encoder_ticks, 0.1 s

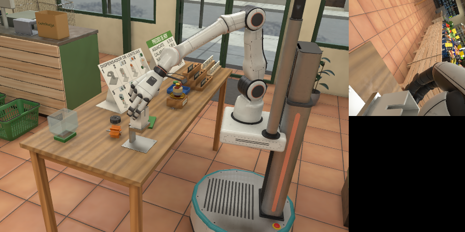R joints -30 4 115 33 25 -98, 566 334 183, 46 -7 -88, 17 99 1, 70, tips 22 19 177, 34 110 178, 9 110 178, -14 61 79, -31 60 72. Torso joints 430. Base. Camera 149 1559 851, 17 -86 -47, -97 -22 4
1712,2092,3362,2427,2329,929,70,22,19,177,34,110,178,9,110,178,-14,61,79,-31,60,72,430,0,0,2048

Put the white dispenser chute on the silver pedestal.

1712,2104,3374,2475,2309,888,55,23,46,173,32,96,176,9,97,175,-14,62,79,-31,60,72,430,0,0,2048
